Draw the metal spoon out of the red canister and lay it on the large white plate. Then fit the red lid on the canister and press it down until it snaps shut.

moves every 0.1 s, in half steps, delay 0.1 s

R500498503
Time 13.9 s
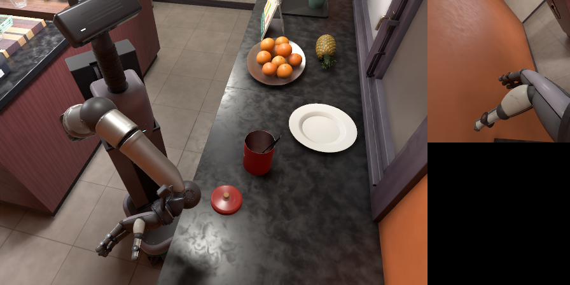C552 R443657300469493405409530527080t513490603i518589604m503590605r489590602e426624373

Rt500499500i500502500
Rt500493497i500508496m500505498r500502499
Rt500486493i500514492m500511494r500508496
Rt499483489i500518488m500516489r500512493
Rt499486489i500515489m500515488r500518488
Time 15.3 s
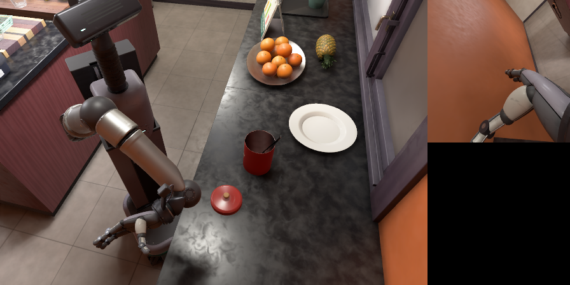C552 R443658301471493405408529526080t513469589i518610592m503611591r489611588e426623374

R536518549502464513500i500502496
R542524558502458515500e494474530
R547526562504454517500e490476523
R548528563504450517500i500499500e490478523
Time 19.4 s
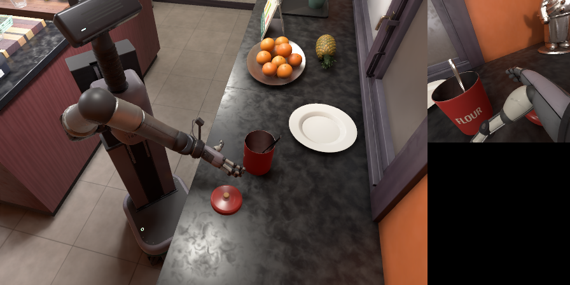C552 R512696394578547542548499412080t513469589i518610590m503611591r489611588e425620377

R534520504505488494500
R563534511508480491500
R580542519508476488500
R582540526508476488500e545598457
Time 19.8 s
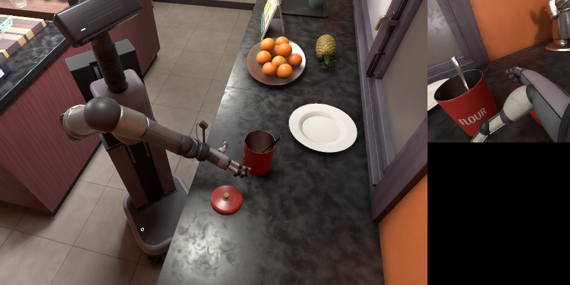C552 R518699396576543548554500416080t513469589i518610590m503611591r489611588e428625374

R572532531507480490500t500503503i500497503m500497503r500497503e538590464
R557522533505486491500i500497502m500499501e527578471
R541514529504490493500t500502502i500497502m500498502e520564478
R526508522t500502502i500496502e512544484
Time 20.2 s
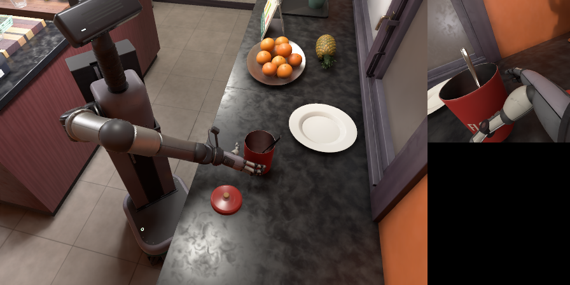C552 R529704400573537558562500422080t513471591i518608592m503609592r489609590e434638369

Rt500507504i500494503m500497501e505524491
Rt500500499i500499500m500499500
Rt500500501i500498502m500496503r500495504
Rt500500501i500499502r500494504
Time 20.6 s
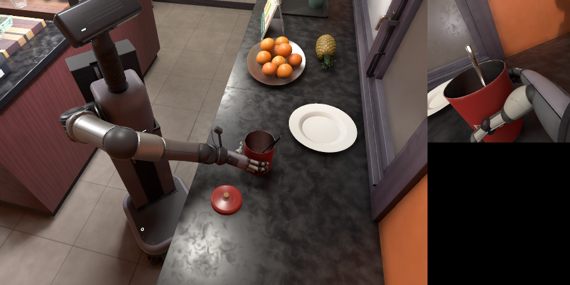C552 R531705402572536559564500423080t513474593i518604594m503607593r489608591e436644367

Rm500496503r500494504
Rt500502502i500496503m500496504r500494504
Rt500503502i500495503m500496503r500495503
Rt500503502i500495503m500495503r500495503
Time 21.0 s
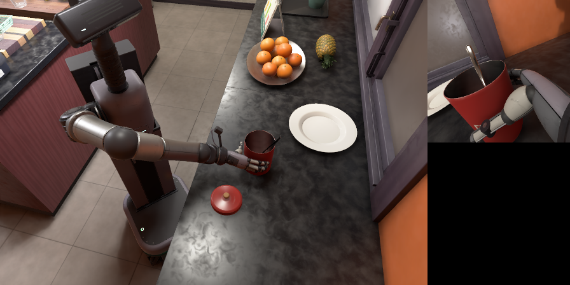C552 R531705402572536559564500423080t513475595i518601597m503602598r489600596e435644367

Rt500503502i500496503m500495503r500495503
Rt500503502i500497502m500495503r500496503
Rt500504502i500496503m500496503r500496503
Rt500504502i500495503m500496503r500495503
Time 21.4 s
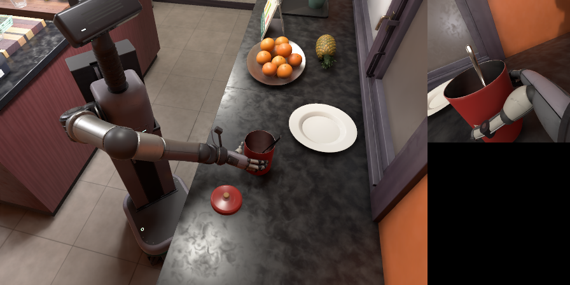C552 R531705402572536559564500423080t513480598i517596600m503596601r489595600e435644367

Rt500504502m500495503r500494502
Rt500503502i500500499m500495502r500494501
Rm500494502r500495500
Rt500499500i500500499m500499500r500499500
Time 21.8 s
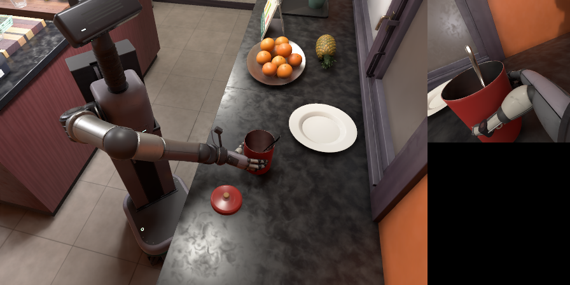C552 R531705402572536559564500423080t513483600i518593602m503591605r490589602e435644367

Rt500507502i500495503m500498500r500498501
Rt500515504i500490504m500497500r500497501
Rt500520505i500488504m500494501
R500500500t499518504m500493501r500496501
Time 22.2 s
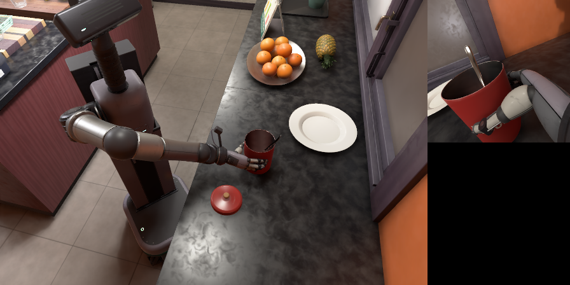C552 R531705402572536559564500423080t513485601i518592603m503591604r489589602e435644367

hold
Rr500495501
Rt499516503
hold
hold
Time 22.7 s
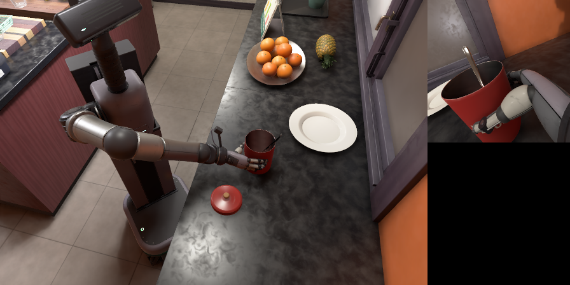C552 R531705402572536559564500423080t513486601i518591603m503591605r489588602e435644367

R497500497500504500500
R495498493500508500500
R490498488500512500500
R486498482500518500500
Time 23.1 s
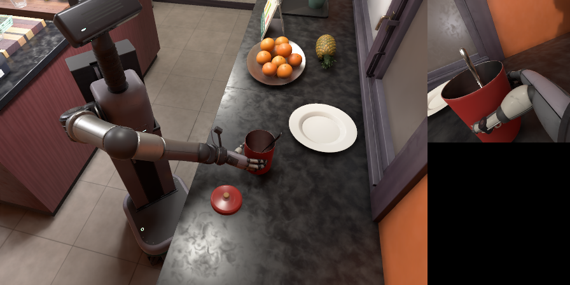C552 R531705402573536558563499422080t514486601i518591603m503591605r489588602e436644367

R482498478500522500500t497516503m500493501e496492499
R479498475500526500500e494500492
R479498475500528500500e494502492
R479498475500528500500
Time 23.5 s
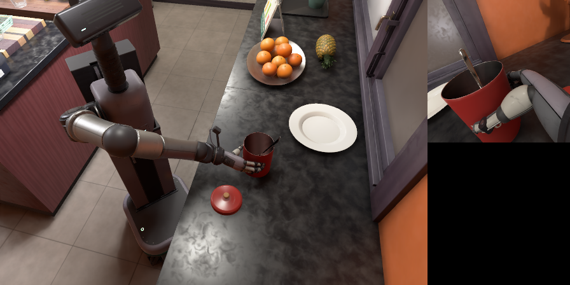C552 R529705399579536550554499416080t513486601i518591603m503591605r489588602e435642367

R482500478500524500500
R484500482500522500500
R488500486500516500500
R491500489500512500500
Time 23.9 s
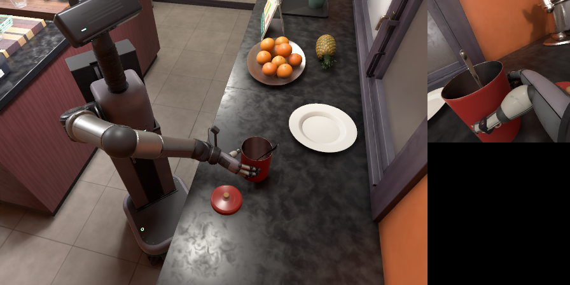C552 R526705395585536539542500409080t513486601i518591603m503591605r489588602e435642367

Rt498515503m500492501r501495501
R496500496500504500500
hold
hold
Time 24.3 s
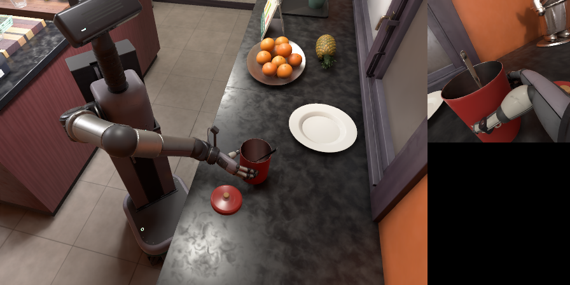C552 R526705393587536535537500407080t513486601i518591603m503591605r489588602e435642367

R499500501
hold
Rt498511502i499492502m500494501r501496501
Rt499504501i500497501m500498500r500499500
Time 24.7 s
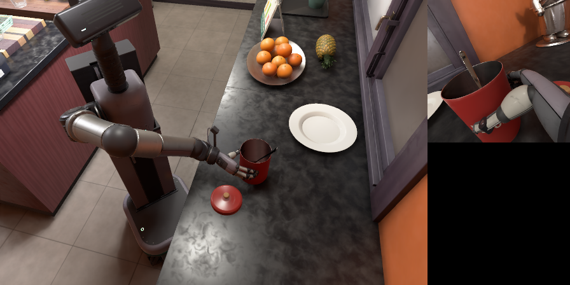C552 R525705393587536534537500407080t513486601i518591603m503591605r490588602e435642367

Rt500499500i500501500m500501500r500501500
Rt500498499i500502499m500502499r500502500
Rt499497498i500503498m500503498r500503499
Rt500496497i500504497m500504497r500504498
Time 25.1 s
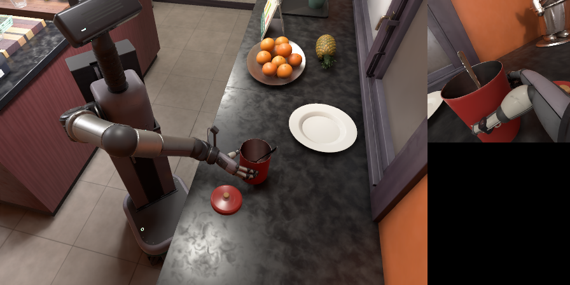C552 R525705393587536534537500407080t514484601i518593602m503592604r490590602e435642367

Rt500491494i500511492m500510493r500512493
Rt499492495m500511493r500511493
Rt498494495m500509494
Rt500497497r500506496
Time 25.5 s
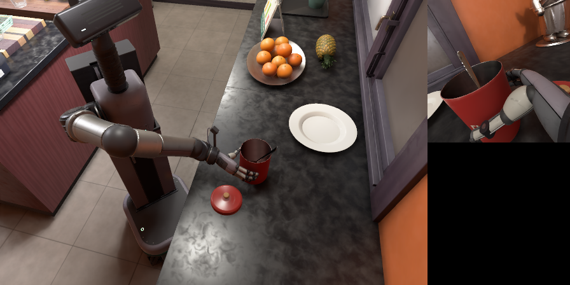C552 R525705393587536534537500407080t513476596i518602596m503601598r490600596e435642367

R499496501t500497497i500504497m500505496r500507495
R493484499t501496497i500505497r500507495
R487466496499500501500t500497497m500503497
R483440492498500509500
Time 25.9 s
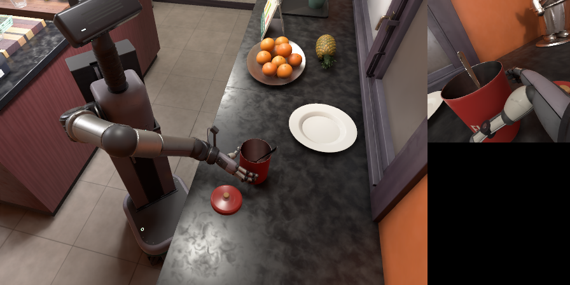C552 R525705393587536534537500407080t513472592i518607592m503608593r489608590e435642367

R481418491492500517500
R484408494488498527500
R487408499486496533500
R493420502487496532500
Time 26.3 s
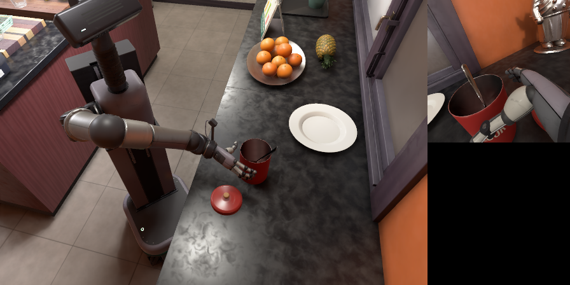C552 R523695391584543533537500407080t513470590i518609591m503609591r489610589e429631369

R496436504490498526500
R499458504494498519500
hold
hold
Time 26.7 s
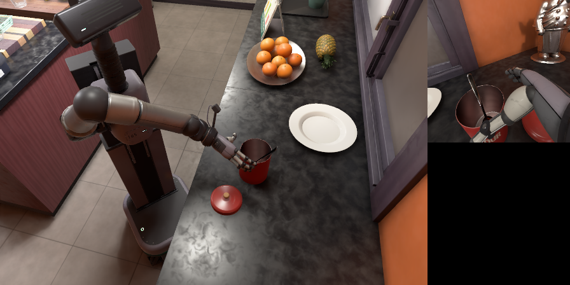C552 R521684391576557531538500408080t513470590i518609591m503609591r489610589e422618378

hold
hold
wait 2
Rt500501502i500497502m500499501r500499500
Rt500506506i501491507m501495505r500480508
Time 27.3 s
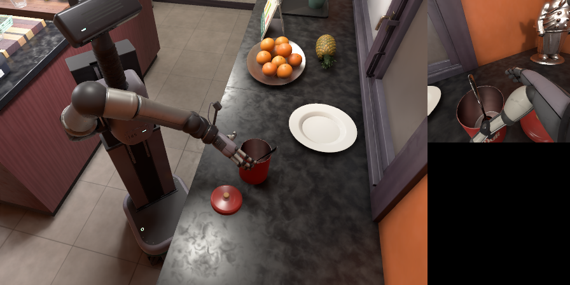C552 R521683392574559531539500408080t513470590i518609591m503609591r489610589e422617379

Rt501513510i502485511m501489509r500445503
Rt501516511i502486510m502486511r501432479
Rt502514508m501487509r502448459
Ri500493504m501490506r502477465
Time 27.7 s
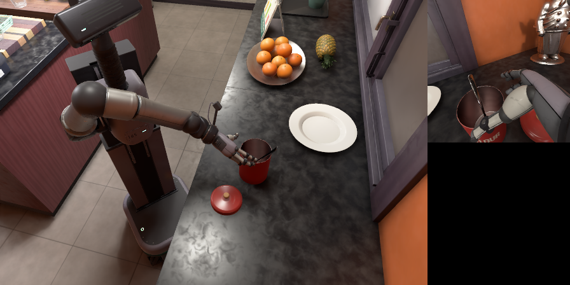C552 R521683392574559531539500408080t513481599i520597601m504600600r490557591e422617379

Rt499504501m500494502
Rr501499495
R500498500t498504501i500496501m500495500
R503496497499498504500t499512501i500489501m500488500r500500499
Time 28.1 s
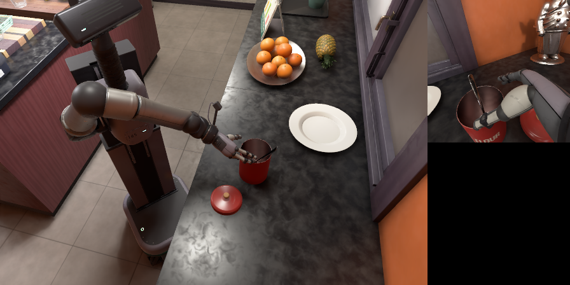C552 R521683392574559531539500408080t513490603i520588605m505590605r492534556e422617379

R507490495496496510500t500516501i500489500m500488500
R515482492491494519500t500513500i500492499m500488500
R521476489488490525500t500512500i500492499m500488500e502474554
R528468487486486530500t500513500i500489500m500488500e505482548
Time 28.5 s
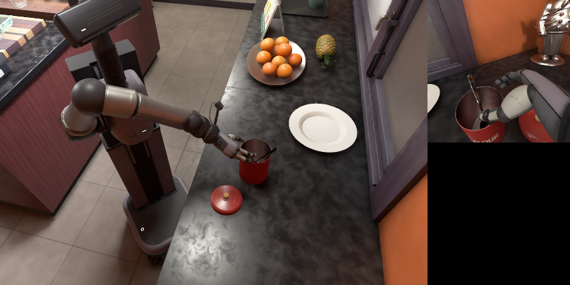C552 R522683391571563531540500408059t513505604i520576605m505577605r492534556e422615382

R533464487486484533500t500508500i500488500m500488500e508498515
R536464487484478532500t500505500i500493500m500495500e513520477
R538468488486474530500t500503500i500495500m500495500
R538476488488468527500t500501500i500499500m500499500
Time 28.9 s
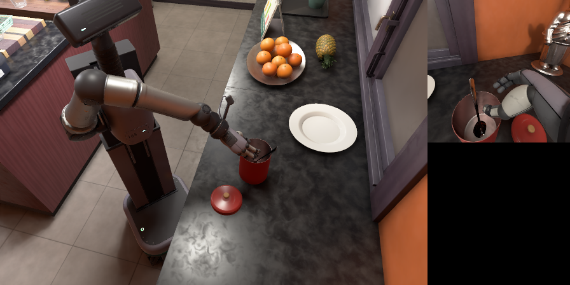C552 R526678389558576530547500411035t513515604i520564605m505563605r492534556e423614386

R536482490488464525500t501508499i500496499m500495499r500500499
R536488493489460517500t500502500i500498500m500499500r500500499
R536492493491456513500t500509498i500495499m500495499r500500499
R536494493492456509500t499498500i500501500m500501500r500500501
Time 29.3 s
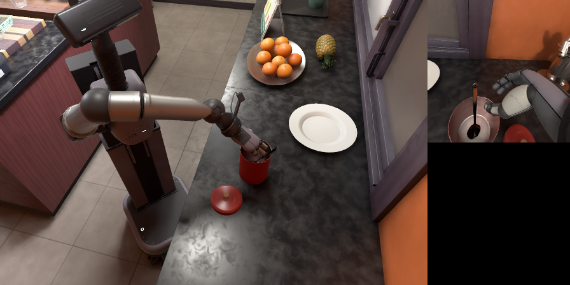C552 R532675387541584534561502421027t513520604i520560605m505560605r492534555e427622377

R536496493493456507500r500500501
R535496494493456507500t500495501
R537496496493456507500
R534496496493458505500
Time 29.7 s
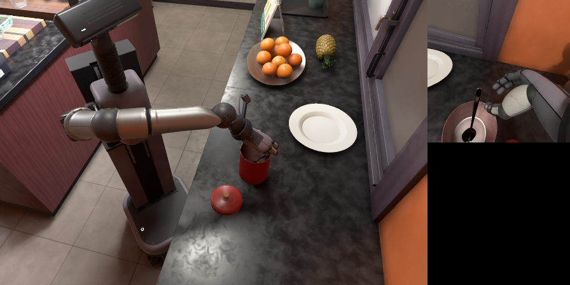C552 R537675386528588539577503437029t512519604i520561605m505560605r492534556e432632371

R531498496494460503500
R525498496494466503500
R520500499497474503500
R511500500497484503500
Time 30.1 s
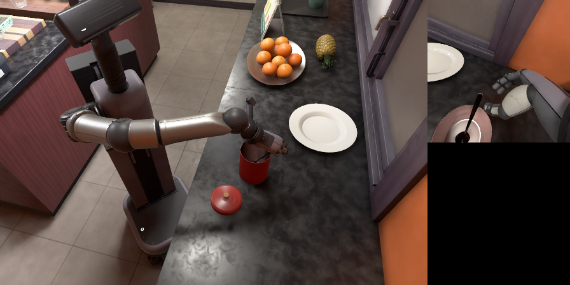C552 R542674385517590541589504455030t513518604i520561605m505561605r492534556e438642372

hold
R501498501
hold
hold
